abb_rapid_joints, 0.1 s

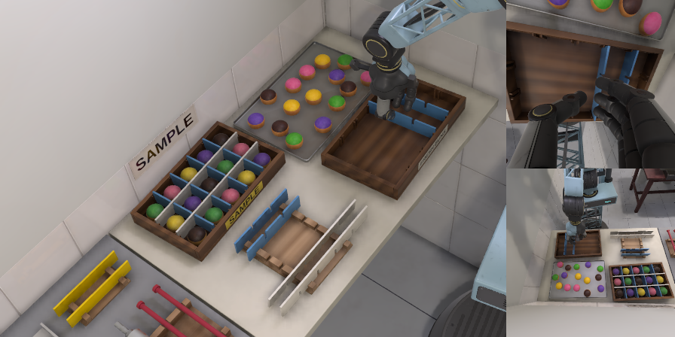R joints 0 12 -17 128 -9 39 84, 517 -172 113, -1 -17 -99, -5 -98 17, 12, tips 0 -19 176, 30 17 178, 0 17 178, -30 17 178. Torso joints 438. Base. Camera 39 1065 1508, 39 -51 -77, -87 -48 -13
MoveAbsJ [-0.1,12.4,-16.9,127.5,-9.4,39.0,83.8], vmax, fine, tool0;
g_MoveTo 12.0;
Set_thumb [0.0,-18.8,175.8];
Set_index [30.3,16.5,178.1];
Set_middle [0.0,16.5,178.0];
Set_ring [-30.3,16.9,178.1];
Set_torso [437.9];
Set_base [0.0,0.0,0.0];

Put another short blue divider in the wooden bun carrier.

MoveAbsJ [-2.9,11.7,-14.3,127.5,-10.9,39.4,81.0], vmax, fine, tool0;
g_MoveTo 12.2;
Set_thumb [0.0,-19.0,175.7];
Set_index [30.3,16.9,178.0];
Set_middle [0.0,17.2,177.9];
Set_ring [-30.3,16.7,178.0];
